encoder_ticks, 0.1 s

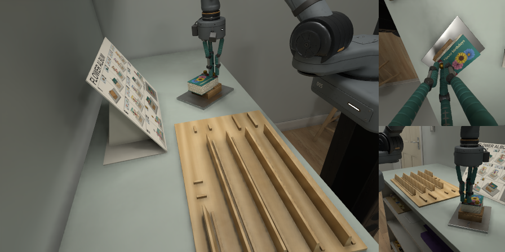R joints -3 66 33 95 -17 61 -20, 393 -340 97, -1 0 -100, 86 51 -1, 14. Torso joints 748. Camera 606 514 461, -9 -81 -58, -98 17 -9
2011,2802,2422,3128,1856,2743,1819,14,748

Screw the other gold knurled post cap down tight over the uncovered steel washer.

1986,2834,2431,3111,1860,2748,2121,0,748
